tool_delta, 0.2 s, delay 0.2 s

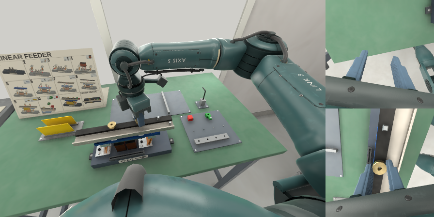R -80 324 271, 0 100 -1, 55 -1 -84, 25. L -464 254 133, -1 100 1, 97 1 -25, 45. Base. Head -11 45. Camera 487, 0 71 71, 100 0 0

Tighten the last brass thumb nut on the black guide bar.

R500499499500500521510 L500500501 B500500500
